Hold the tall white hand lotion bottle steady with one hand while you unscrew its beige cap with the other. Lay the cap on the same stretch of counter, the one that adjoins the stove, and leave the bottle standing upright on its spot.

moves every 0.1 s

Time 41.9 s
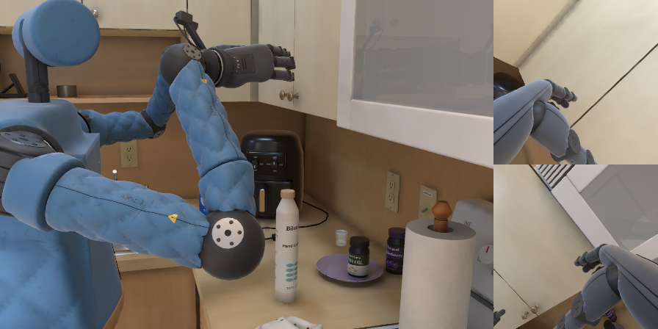C511 R504494483512515598598484490096t517487622i529606624m506607625r482607621e493552393 L504486572599507489488510401096t517513622i529394624m506393625r482393621e424536603

R499499499 L499499499r500501500
R498501498498501500500t500506502i499494501m500494500r501494500 L498505497500501500500t500499500r500505500
R498504496495502500500t500511502i499489501m500488500r501488500 L498516494500503501500t500491503i500505502m500503501
R497506495492503500500t500512501i499489501m500488500r501489500 L497528491499506501500t500498501i500502501m500503500r500502500
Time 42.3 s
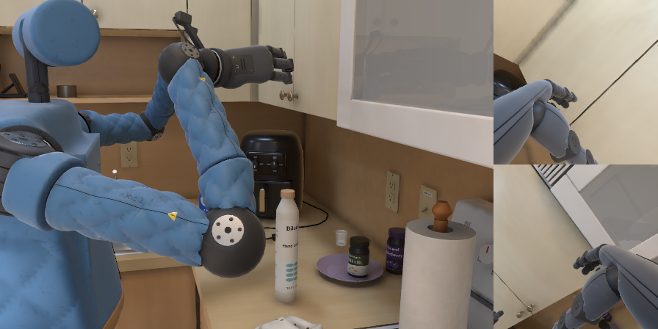C511 R504496482514520597598483489086t517496624i528597625m506598625r483598621e493551392 L504492570599508485485510402096t517508623i529397624m506395625r482398621e423538603

R496509495490505500500t500511500i499488500m500488500r501489500 L497537488499508501500t500492502i500503501m500502500
R496512495488506500500t500509500i500495500m500495500r500495500 L497544487499509501500t500501500m500502500e474519508
R496513494486506500500t500504500i500496500m500495500r500495500 L498548486499510501500e470517508
R496514494486506500500t500504500m500498500r500497500 L498549486499510502500e471517506
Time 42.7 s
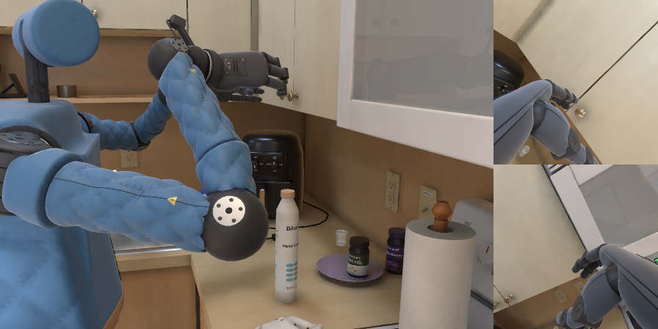C511 R503503480522538590597481484068t517505624i527589625m506589625r484590621e494545391 L504512564595509472471508405094t517508623i529399625m506397625r482397621e412546607

R497514493486507500500t500510500i500494500m500497500r500497500 L497549485499510502500r500501500e472515505
R497514493485507500500t500502500i500499500m500499500 L497550485499510502500e474512503
R496514493485506500500t500508500i500495500m500496500e501481499 L498550485499510502500e476512502
R496515494485506500500t500495500i500502500m500499500e500476495 L498549485499510502500e480511500
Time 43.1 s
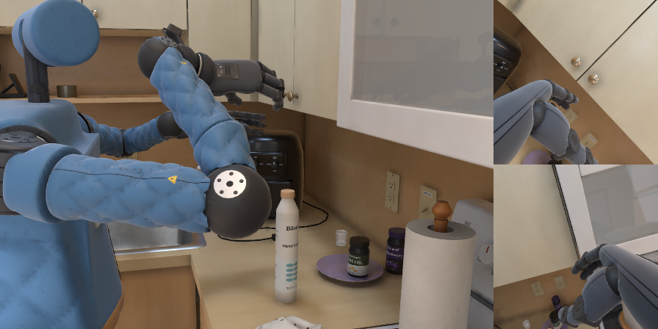C511 R503510477531556577595476479057t517512624i527584625m506586625r484588621e494538391 L503535557590511457457505410094t517509623i529399625m506397625r482398621e400552608

R497515494485507500500e499473495 L498550485499510502500e482512499
R497515493485507500500e499473497 L498550485499510502500e485518496
R496514494486506500500e498474499 L498550485499510502500e485528492
R496514495486506500500e498475501 L498549485499510502500e485536487
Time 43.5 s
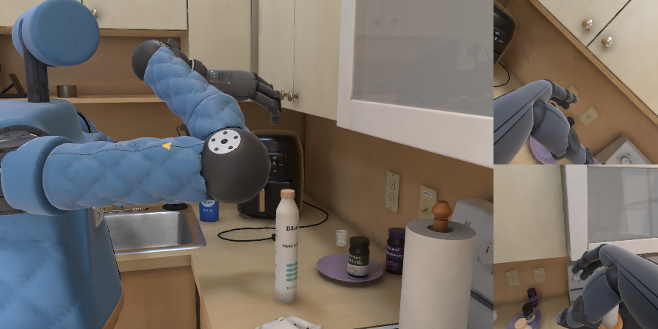C511 R502518474538571559592471475064t517506624i527587625m506587625r484588621e494526390 L502557550582513444443502418094t517509623i529399625m506397625r482398621e392561606

R497514495486506500500e498476503 L498549485500510501500e484540483
R497513495488506500500e497477503 L500548485499509501500e486542478
R497511495489505500500e495475501 L502545485499507502500e488543474
R497509496490504500500e494475500 L505539485500505501500e495537474
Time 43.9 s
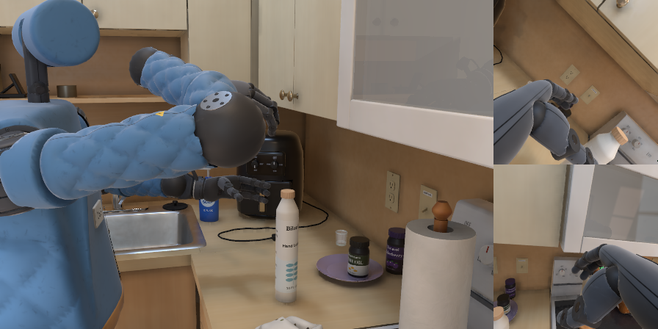C511 R502524471543580542590466473065t517506624i527587625m506587625r484588621e493515391 L503578544574514434433500426094t517509623i529399625m506397625r482398621e386579597

R498508496492503500500e494478501 L508532484500503501500e503528478
R498506497494503500500e495482502 L510524485500502501500
R498504497495503501500e497487502 L510518488
R499502498e498493500 L507511492500500500500
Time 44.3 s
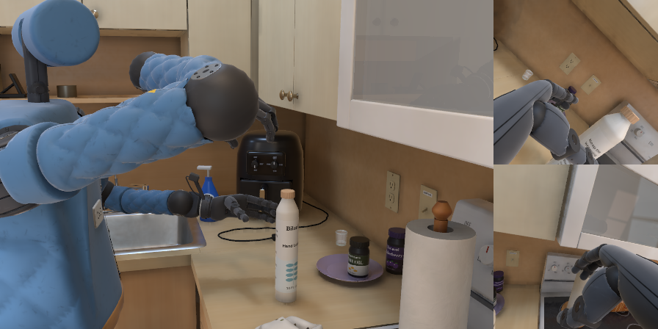C511 R501527470544583533589464473065t517506624i527587625m506587625r484588621e490507392 L507588539572514432431500428094t517509623i529399625m506397625r482398621e388589589

R499500499498500500500
hold
R498499499500500500500 L499498499
hold
hold
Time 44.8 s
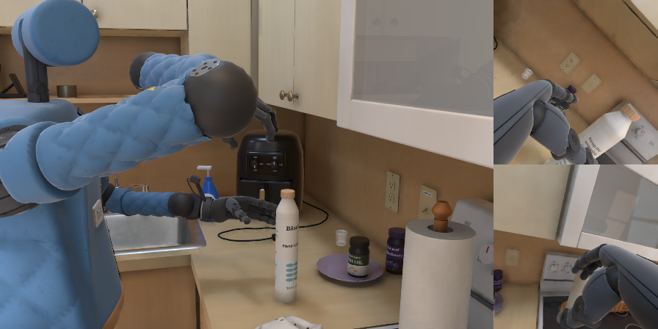C511 R501527470544584532589464473065t517506624i527587625m506587625r484588621e490506392 L508589538572514432431500427094t517509623i529399625m506397625r482398621e389590588

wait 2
R498498498 L498498500
hold
L498498499
hold
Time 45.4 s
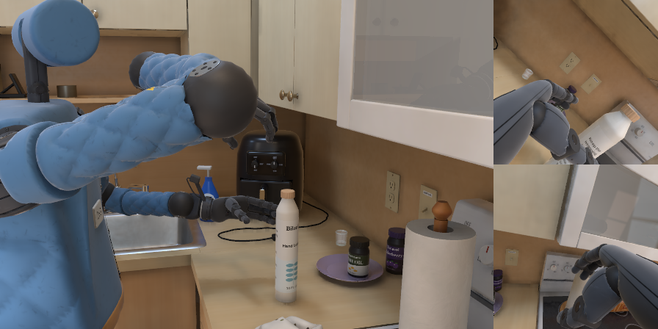C511 R501527470544584532589464473065t517506624i527587625m506587625r484588621e490506392 L507589538572514432431500427094t517509623i529399625m506397625r482398621e388590588

hold
L507499492t500496501i500502500m500502500r500503500
L515500484t500491500i499507499m500508499r501509500
L522501478t500488500i499509499m500511499r501512500
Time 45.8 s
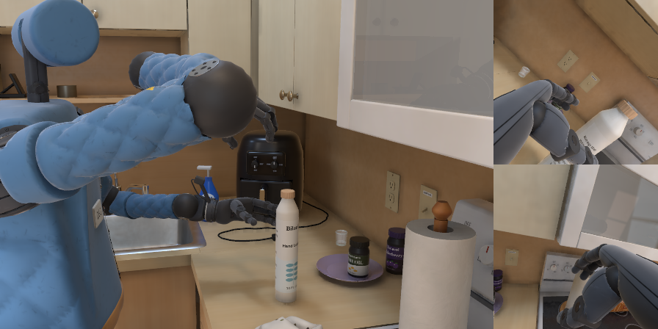C511 R501527470544584532589464473065t517506624i527587625m506587625r484588621e490506392 L512589533572514432431500427081t517502624i528406626m506403624r483404621e393592585

L525501475t500490500m500512500r501512500
L524501475t500497499i499507499m500505500r500505500e530510480
L522502476t500496500m500505500r500504500e528508481
L520501479t500496500i500502500m500501500e524506482
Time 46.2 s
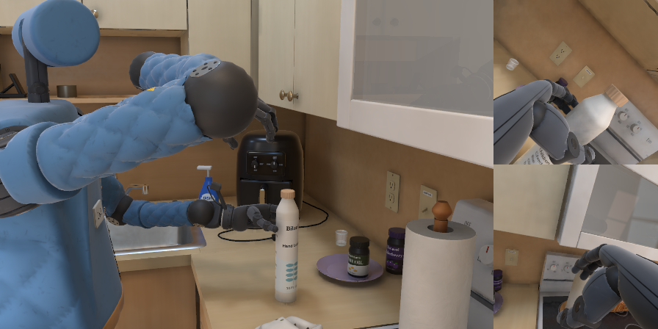C511 R501527470544584532589464473065t517506624i527587625m506587625r484588621e490506392 L523591523572514432431500427065t517494624i527414624m506412624r484413621e405597577

L517500482t500487500i500505500m500504500e520505483
L513500486t500499500i500502500m500501500e516503487
L509500490i500501500m500502500
L505499494i500498500
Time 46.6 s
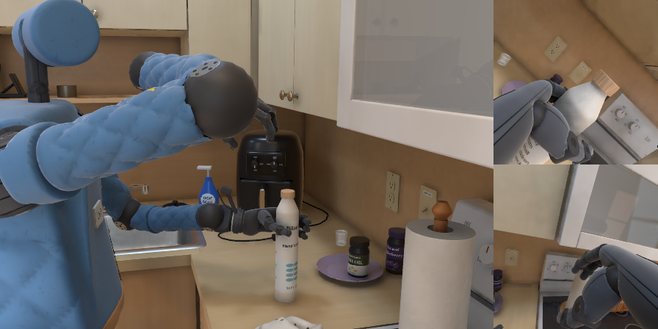C511 R501527470544584532589464473065t517506624i527587625m506587625r484588621e490506392 L529591518572514432431500427059t517490624i527416624m506414624r484414621e412599571

R498498500
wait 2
Lt500497500i500504500m500503500r500503500
Lt500495500i499506500m500505500r500505500
Lm500505500r500505500
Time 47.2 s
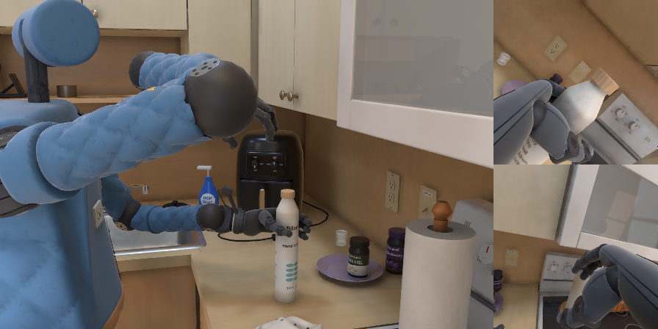C511 R501527470544584532589464473065t517506624i527587625m506587625r484588621e490505392 L529591517572514432431500427056t517490624i527418624m506417624r484417621e412599570

Lt500496500i500505500m500505500r500505500
Lt500496500i500505500m500505500r500505500
Lt500496500i500505500m500505500r500505500
Lt500496500i500505500m500505500r500505500
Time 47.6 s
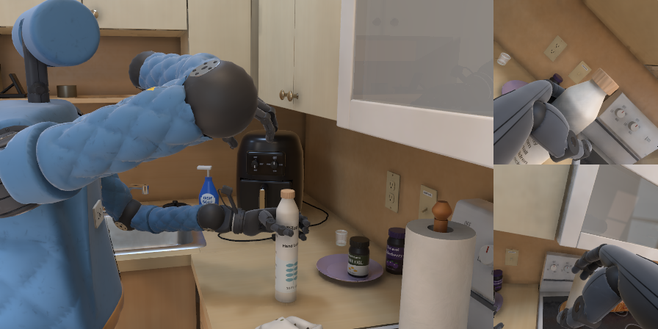C511 R501527470544584532589464473065t517506624i527587625m506587625r484588621e490505392 L529591517572514432431500427045t517485624i526424624m506423624r485423621e412599570

Lt500496500i500504500m500505500r500505500
Lt500496500i500504500m500505500r500505500
Lt500496500i500504500m500505500r500505500
Lt500496500i500504500m500505500r500505500
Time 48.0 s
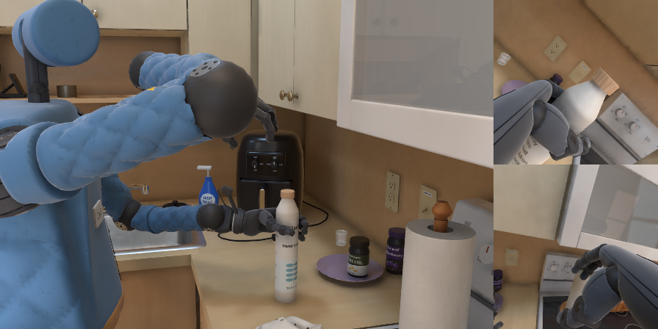C511 R501527470544584532589464473065t517506624i527587625m506587625r484588621e490506392 L529591517572514432431500427035t517480624i526429624m506430625r485429621e412599570

Lt500495500i500499500m500505500r500505500
Lt500501500m500505500r500505500
Lm500505500r500505500
Lm500505500r500500499
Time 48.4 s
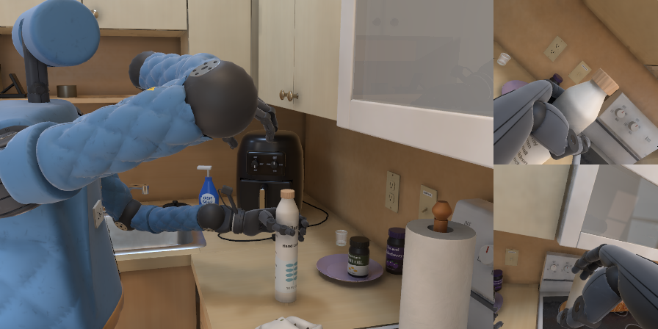C511 R501527470544584532589464473065t517506624i527587625m506587625r484588621e490506392 L529591517572514432431500427032t517480624i526428624m506436625r486434621e412599570

Lm500505500
Lm500505500r500499500
Lm500505500
Lt500497500m500501500
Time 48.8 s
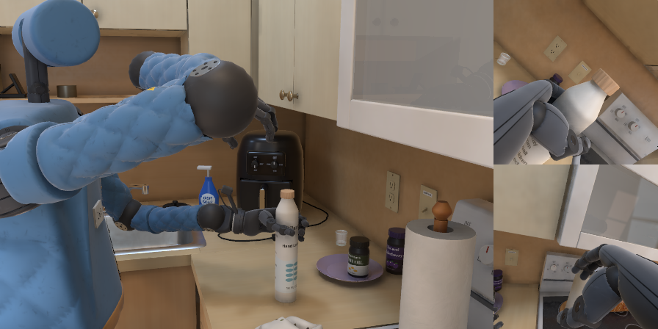C511 R501527470544584532589464473065t517506624i527587625m506587625r484588621e490505392 L529591517572514432431500427030t517481624i526428624m506441625r486433621e412599570

Lt501485497i500506499m500503498r500502499
Lt502473493i499513497m500506496r500504499
Lt503468489i499517495m500509495r500505499
Lt502474492i499513497m500509496r500506498
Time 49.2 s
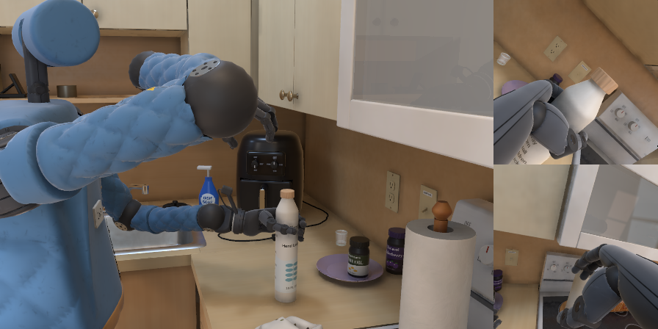C511 R501527470544584532589464473065t517506624i527587625m506587625r484588621e490505392 L529591517572514432431500427017t518472622i525435623m506443623r486435620e412599570

Li499510498r500506498
Lt502477493
Lt502476492
hold
L498497500
R497501501500502502500e497492503 L496492498
R495503503500505505500e496486508 L494484494500501500500
R493504505500508508500e495482515 L489476489500503499500
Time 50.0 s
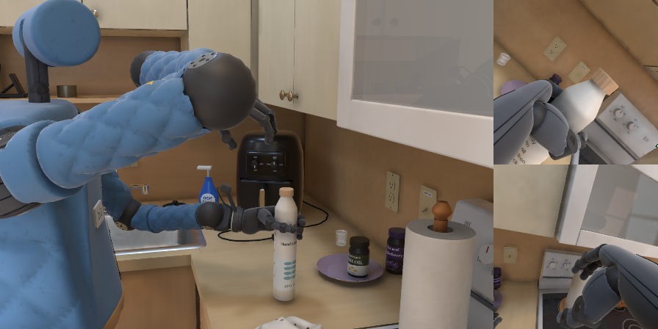C511 R500528470542586530589467470065t517506624i527587625m506587625r484588621e489502393 L528589516572514432431500428017t517472621i525435623m506443623r486435620e413598571

R492505507499510510500e495481518 L484473485501506500500
R491506508499512511500e494481521 L479477479501510500500
R491507508499513511500e494483522 L474483473500514500500
R491508508499513511500e495487522 L471489470500516500500
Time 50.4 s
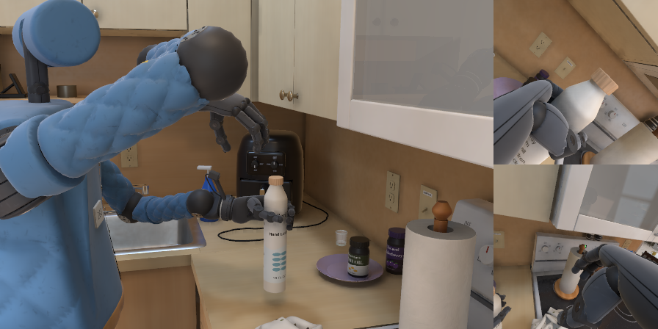C511 R497532474532592523587481454065t517506624i527587625m506587625r484588621e486494402 L519580507561513422421500438017t517472621i525435623m506443623r486435620e413594576

R490508508499513512500e495489522 L471492470501517500500
R490508508498513512500e495491522 L471494470500517500500
R491508508497513511500e495492523 L471494469500516500500
R491508508496513510500e494492523 L471496469501515500500
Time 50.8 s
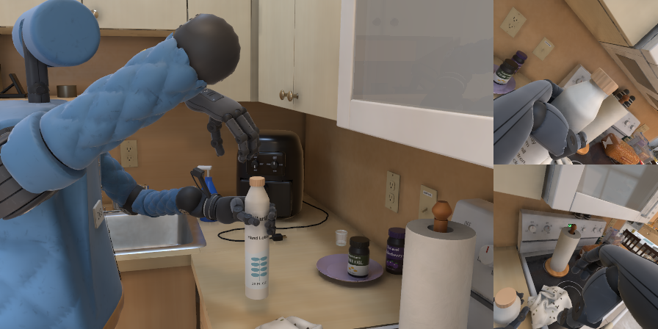C511 R493536477519597514578494438065t517506624i527587625m506587625r484588621e484489412 L506578493541513410409500459016t517472621i525435623m506443623r486435620e414590581

R491507508496513509500e493493523 L472495470501514500500
R492507507496513508500e494495522 L474497473501512500500
R493507507496512508500e494496521 L477497475501509500500
R493507506496510507500e493495518 L480497478500506500500
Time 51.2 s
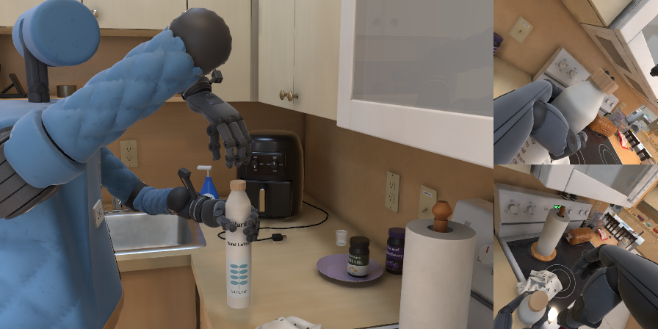C511 R489540481508600505564499424065t517506624i527587625m506587625r484588621e481486422 L495577481524514404403500476016t517472621i525435623m506443623r486435620e416589582

R494506504497509506500e491493515 L483498482500504500500
R495503503498507505500e492494512 L487498486501503500500
R495502503498505504500e495497510 L490499489501503500500
R497501501499503502500 L494498494
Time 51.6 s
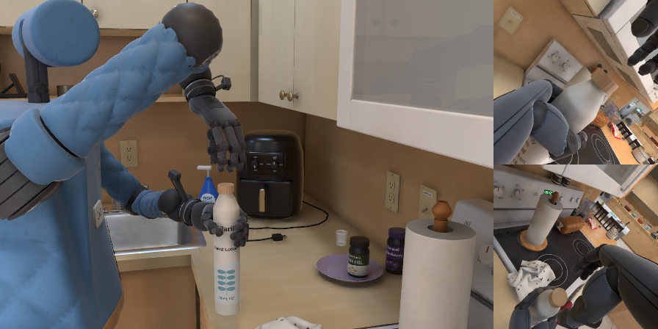C511 R487542483500600500556500417065t517506624i527587625m506587625r484588621e477484428 L489578475519513403402500481016t517472621i525435623m506443623r486435620e416590580

hold
L499498499501500500500
hold
R499500498t500501500i500498500m500497500r500497500
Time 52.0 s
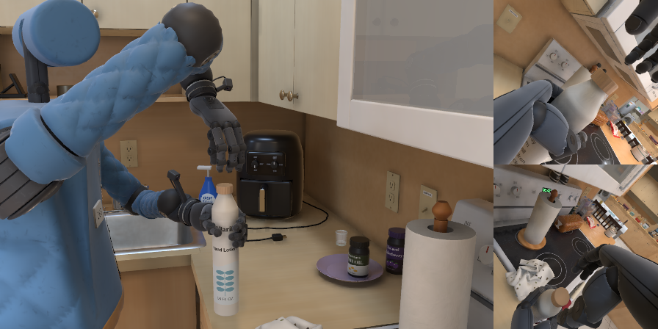C511 R487543483500600500555500416065t517506624i527587625m506587625r484587621e477484428 L489577474519513403402500481016t517472621i525435623m506443623r486435620e416590580

R500508498t500504500i500496500m500495500r500495500e498498501
R501516497m500495500r500495500e496496503
R500519498i500496500m500495500r500495500e495496504
R500518498t500503500i500495500m500495500r500495500e495496505
